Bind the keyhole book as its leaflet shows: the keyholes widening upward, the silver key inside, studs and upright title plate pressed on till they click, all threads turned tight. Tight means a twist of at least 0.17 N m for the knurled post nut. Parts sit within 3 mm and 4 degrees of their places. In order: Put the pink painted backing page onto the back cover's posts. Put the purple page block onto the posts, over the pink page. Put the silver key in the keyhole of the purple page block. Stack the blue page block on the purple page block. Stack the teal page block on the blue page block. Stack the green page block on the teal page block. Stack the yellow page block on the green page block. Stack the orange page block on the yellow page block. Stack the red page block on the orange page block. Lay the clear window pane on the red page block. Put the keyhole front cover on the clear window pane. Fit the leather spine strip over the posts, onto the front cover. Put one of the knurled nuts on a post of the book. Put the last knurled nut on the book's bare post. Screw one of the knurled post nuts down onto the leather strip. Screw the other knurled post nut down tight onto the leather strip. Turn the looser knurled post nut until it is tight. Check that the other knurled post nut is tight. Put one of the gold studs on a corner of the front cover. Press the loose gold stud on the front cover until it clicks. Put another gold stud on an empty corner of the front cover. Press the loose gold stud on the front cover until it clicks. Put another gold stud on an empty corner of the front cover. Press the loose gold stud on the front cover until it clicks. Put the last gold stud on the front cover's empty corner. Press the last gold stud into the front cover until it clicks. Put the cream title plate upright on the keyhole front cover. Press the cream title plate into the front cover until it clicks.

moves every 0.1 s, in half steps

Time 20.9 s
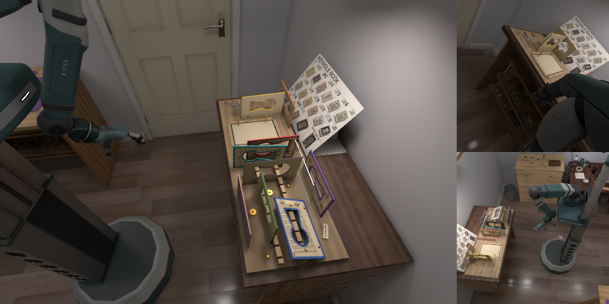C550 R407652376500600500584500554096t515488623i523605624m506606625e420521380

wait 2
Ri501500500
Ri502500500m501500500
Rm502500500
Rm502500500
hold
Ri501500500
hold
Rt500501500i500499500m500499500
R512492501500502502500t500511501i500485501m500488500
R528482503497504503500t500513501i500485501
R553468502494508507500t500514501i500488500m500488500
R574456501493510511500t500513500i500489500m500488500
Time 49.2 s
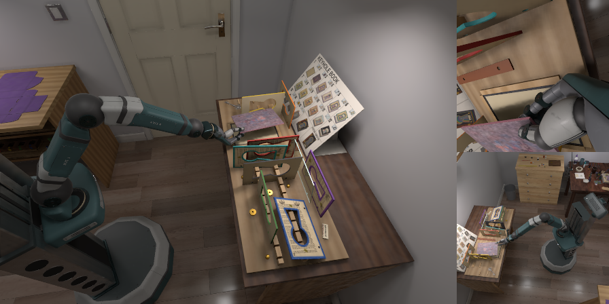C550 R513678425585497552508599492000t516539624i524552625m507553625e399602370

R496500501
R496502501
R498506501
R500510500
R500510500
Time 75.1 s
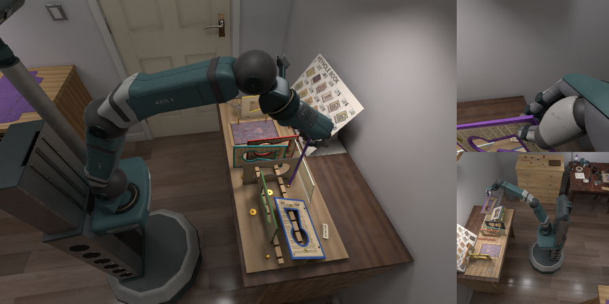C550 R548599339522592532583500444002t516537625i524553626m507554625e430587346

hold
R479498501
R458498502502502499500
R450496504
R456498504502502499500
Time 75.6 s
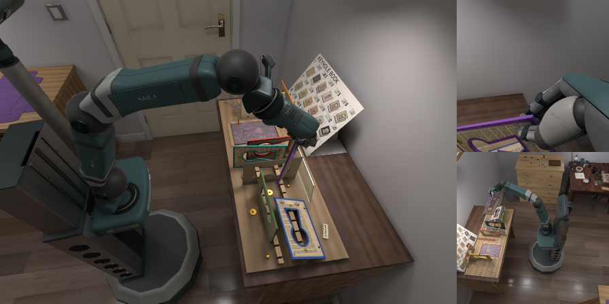C550 R540599340523592532582500443002t516537625i524553626m507554625e421584347

R475500502
hold
hold
hold
hold
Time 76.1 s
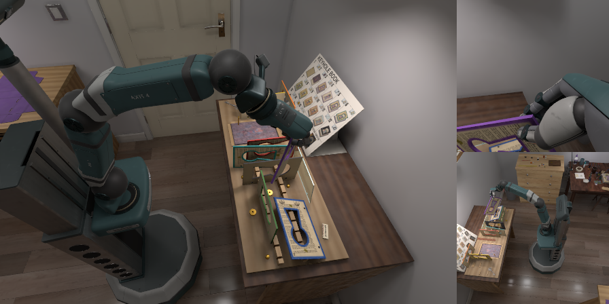C550 R538599340523592533582500442002t516537625i524553626m507554625e417583348

R479498501
R460498503500500502500
R450498503
R456500502
R475500502
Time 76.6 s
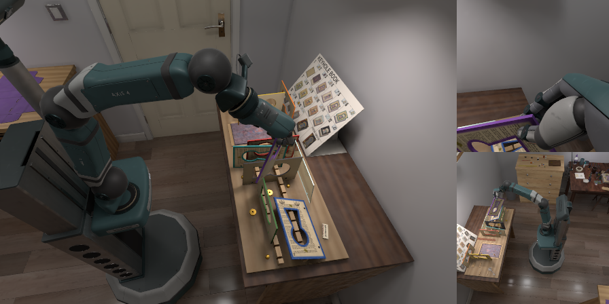C550 R528599341523592532581500442002t516537625i524553626m507554625e408581349

hold
hold
hold
R496498501495494503500
R495498503490488506500
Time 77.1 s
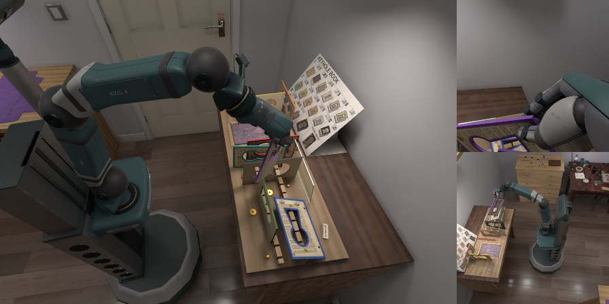C550 R527599341520593531583500444002t516537625i524553626m507554625e407581349

R493498503486482509500
R491498504481476510500
R489500504479472509500
R488500505479472509500
R488500505479470509500
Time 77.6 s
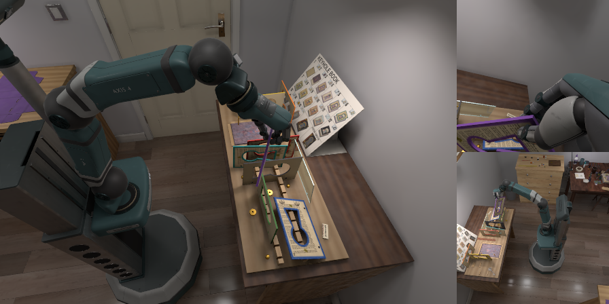C550 R524599341507598517594500465002t516537625i524553626m507554625e410582349

R488498505480470508500
R488498505480472506500
R488498505483474504500
R488498505483474504500
R488500505481472504500
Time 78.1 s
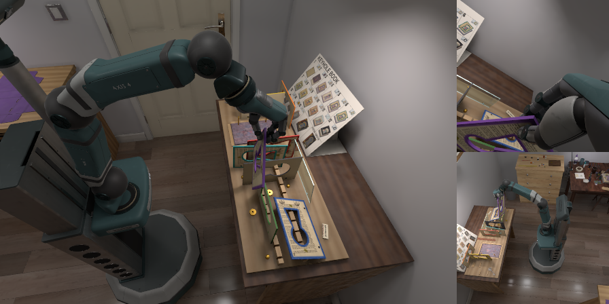C550 R520599341500600499600500491002t516537625i524553626m507554625e410582349

R486500505479472501500
R486500505482472500500
R489500504485478501500
R493500503490484500500
hold
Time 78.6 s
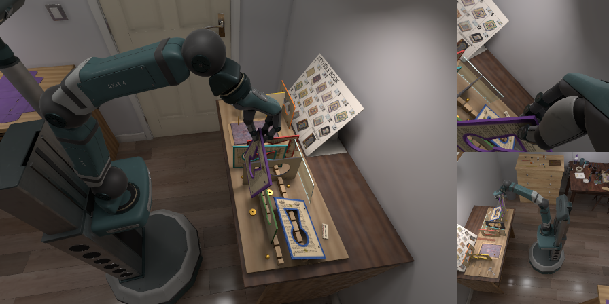C550 R518599342502599485599500511002t516537625i524553626m507555625e407581349

R498498501498498500500
hold
hold
Rt501511497i498495498m499496499
Rt502517494i498492497m499493497
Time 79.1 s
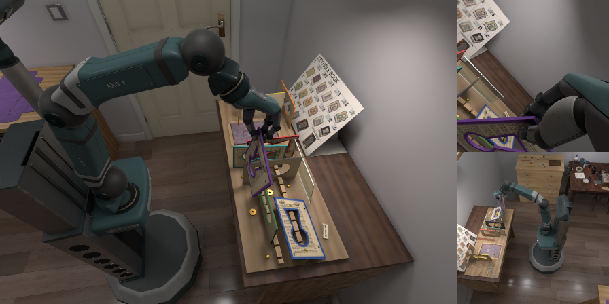C550 R518599342502599485599500511001t516538625i524553625m507555626e407581349

Rt502522492i497490496m499491496
hold
Ri497489496
Rm499490495
Rt502518493i498490496m499492496
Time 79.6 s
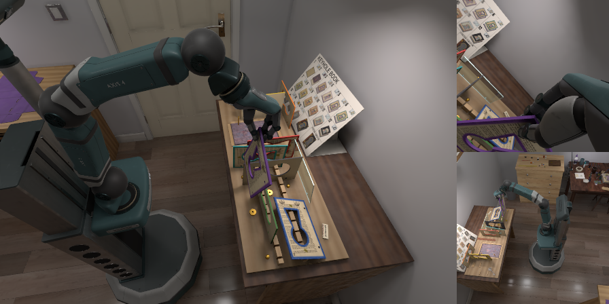C550 R518599342502599485599500511000t516539625i524553626m507554626e407581349

Rt502514495i498492497m499494497
Rt501512496i498493498m499495498
Rt501510497i499494498m499496498
Rt501509497i499495498
Rt501508497
